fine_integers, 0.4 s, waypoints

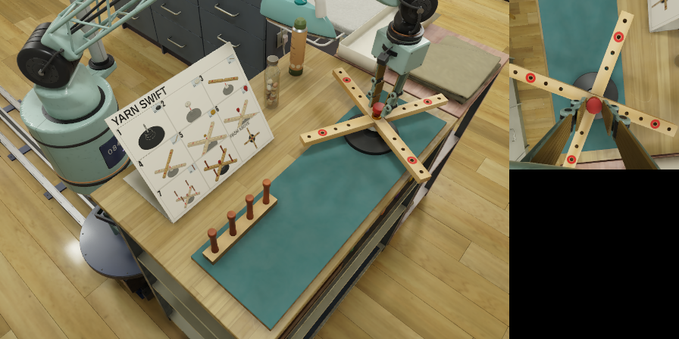R 942 338 153, 0 -1 -100, -84 54 0, 40. Base. Camera 950 -652 995, -25 56 -79, 92 40 0
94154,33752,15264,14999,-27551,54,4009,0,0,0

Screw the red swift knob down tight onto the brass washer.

94059,33708,15164,10955,-29473,63,4280,-20,9,-2
